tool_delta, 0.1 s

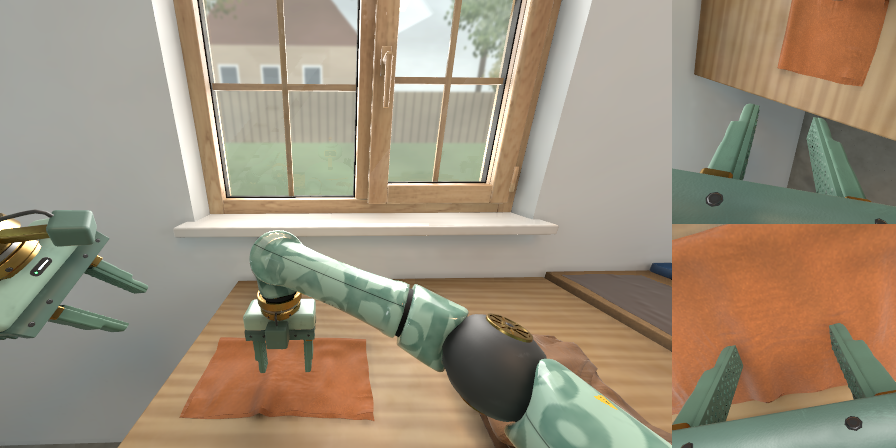R -91 361 313, 0 100 0, 100 0 3, 70. L -283 192 253, 20 81 55, 0 56 -83, 40. Base. Head 0 17. Camera 1175, 0 30 95, 100 0 0

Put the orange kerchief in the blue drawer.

R499500500500500500484 L500500500 B500500500 E500500
